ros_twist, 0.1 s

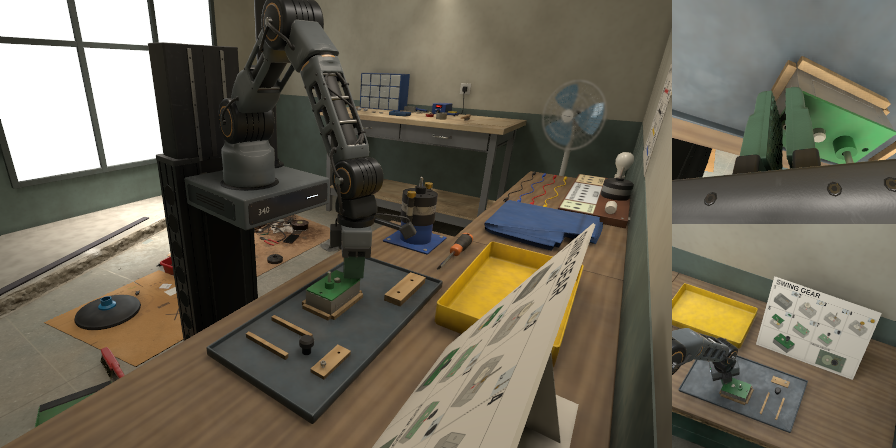R 502 -79 60, 0 0 -100, 70 -72 0, 8. Base. Camera 932 -618 432, -62 69 -37, 74 67 2

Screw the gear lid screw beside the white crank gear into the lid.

twist: {linear: {x: 0.012, y: -0.032, z: 0.000}, angular: {x: 0.00, y: 0.02, z: -2.19}}
gripper: {position: 0.000}
cmd_vel: {linear: {x: 0.000, y: 0.000}, angular: {z: 0.00}}
